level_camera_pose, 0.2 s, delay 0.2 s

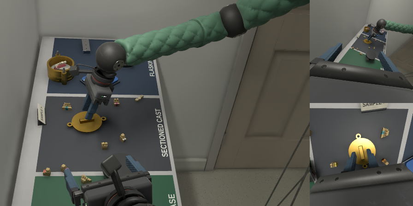R -112 897 980, -30 95 -12, -36 0 93, 32. L -35 622 520, -37 36 86, 92 2 39, 110. Camera 948, 7 65 76, 99 -11 0
R472724495470595488464500593032 L491655380463536586592502539110

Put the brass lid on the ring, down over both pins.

R472730495470595488464500593032
